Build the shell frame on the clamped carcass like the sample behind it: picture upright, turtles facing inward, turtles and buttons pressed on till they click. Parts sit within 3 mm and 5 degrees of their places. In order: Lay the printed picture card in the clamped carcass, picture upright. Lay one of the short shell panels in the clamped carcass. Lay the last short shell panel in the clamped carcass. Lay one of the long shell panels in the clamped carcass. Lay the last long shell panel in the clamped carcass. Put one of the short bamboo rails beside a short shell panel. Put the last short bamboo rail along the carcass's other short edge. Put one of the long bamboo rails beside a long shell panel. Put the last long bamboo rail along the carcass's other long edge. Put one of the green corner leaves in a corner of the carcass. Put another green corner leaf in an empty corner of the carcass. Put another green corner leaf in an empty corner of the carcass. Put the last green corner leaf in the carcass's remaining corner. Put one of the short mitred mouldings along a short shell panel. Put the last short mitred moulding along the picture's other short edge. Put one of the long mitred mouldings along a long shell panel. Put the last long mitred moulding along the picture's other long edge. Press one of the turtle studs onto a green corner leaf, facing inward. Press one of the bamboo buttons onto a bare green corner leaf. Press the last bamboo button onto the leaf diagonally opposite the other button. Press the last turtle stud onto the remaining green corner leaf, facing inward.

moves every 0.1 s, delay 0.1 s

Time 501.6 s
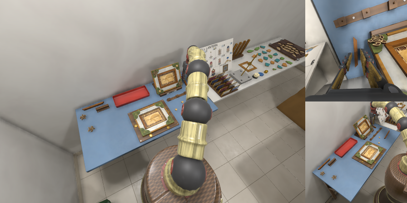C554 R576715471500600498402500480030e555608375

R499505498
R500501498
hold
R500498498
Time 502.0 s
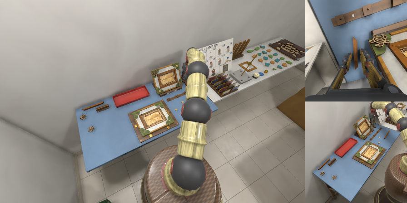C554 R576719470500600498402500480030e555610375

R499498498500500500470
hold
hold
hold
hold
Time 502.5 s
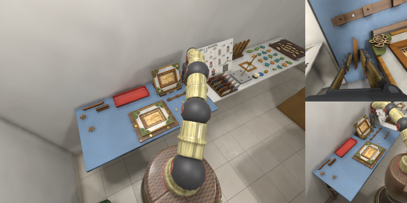C554 R576719470500600498402500480027e555611375

hold
hold
hold
hold
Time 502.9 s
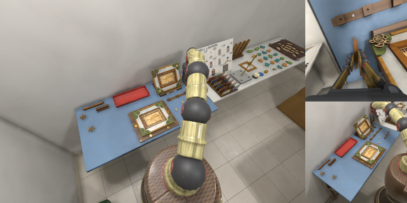C554 R576719470500600498402500480012e555611375

hold
hold
hold
R500493498
R500486497
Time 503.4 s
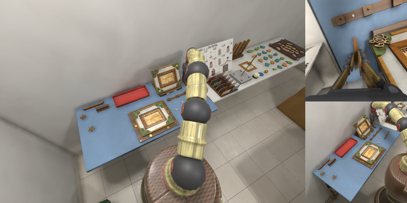C554 R576719470500600498402500480012e555611375

R499473489
R496462478
R492453467
R488450458
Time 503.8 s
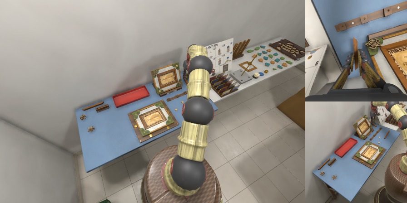C554 R575708465501600499402500480012e554600371

R484451453
R478454449499499501500
R471460446499497501500
R466468445499496500500
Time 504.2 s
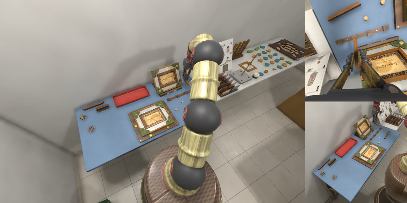C554 R568689446500600500402500479012e550574356

R463478445499495500500
R461487446499495500500
R460495447498494501500
R460503447498494501500
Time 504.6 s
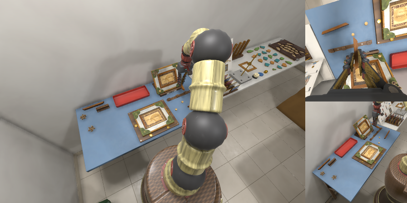C554 R553681424501600500404501472012e542555338

R459512448499494501500
R459519448499494501500
R459525447499494500500
R460530447500494500500
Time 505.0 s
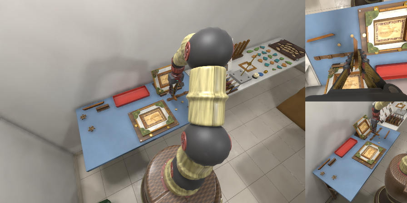C554 R536687403501600500407500464012e535548326

R463534450500495501500
R470534457499496501500
R478531467499496501500
R487523480
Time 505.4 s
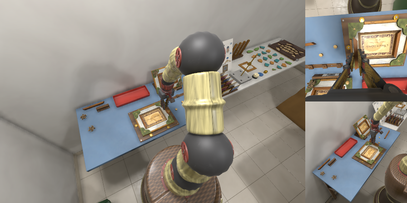C554 R522701385501600499409501458012e529548322

R494515489
R498508496
R500505498
hold
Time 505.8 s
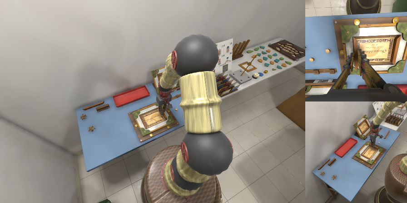C554 R520708380500600499410500456012e527551323

hold
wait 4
R500499500
hold
R501499500
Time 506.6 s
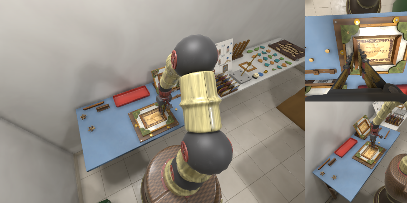C554 R520708381500600499410500456012e527551324

hold
hold
R500501499
R500505499
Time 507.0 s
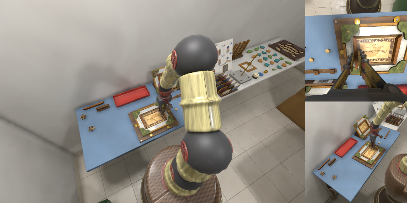C554 R520709381500600499410500456012e527552324

R500506499
R500505499
R501502499
R502502499
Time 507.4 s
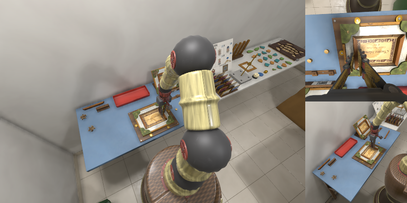C554 R520711381500600499410500456012e527553326

R502501499
R501502499
R500502500
R500502499
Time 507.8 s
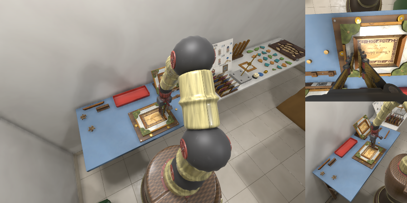C554 R520712381500600499410500456012e527554327

R500502499
R500501499
R500500499
hold
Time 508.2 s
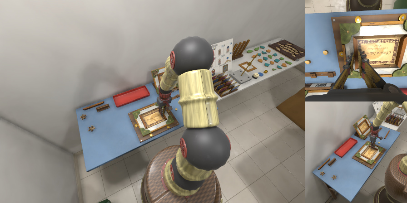C554 R520714381500600499410500456012e527555328

hold
R500500499500500500510
R500500499500500500509
hold
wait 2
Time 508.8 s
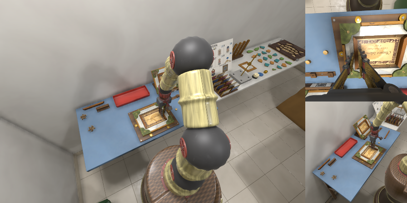C554 R520714381500600499410500456016e527555328

hold
hold
hold
hold
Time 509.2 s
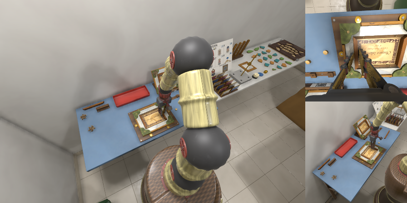C554 R520714381500600499410500456020e527555328

hold
hold
R500495499
R502491500
R509485503500505500500
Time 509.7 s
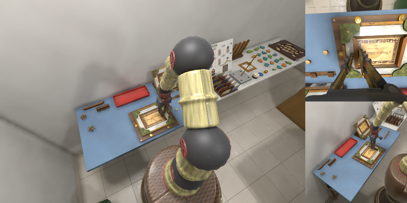C554 R520713381500600499410500456021e527554327

R519481506500511500509
R533482512500519500500
R545486517500526500500
R554493521500531500500
